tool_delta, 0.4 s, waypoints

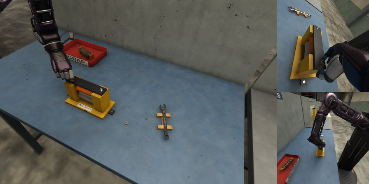R -256 451 492, 0 100 0, 54 0 -84, 8, tips 14 25 90, 15 54 92, 5 36 60, -8 33 53, -18 34 47. Base. Camera 573, 4 72 69, 100 -5 0

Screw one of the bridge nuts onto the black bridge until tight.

R502501499500501396499t500500500m500500501r500500502l500500501 B500500500
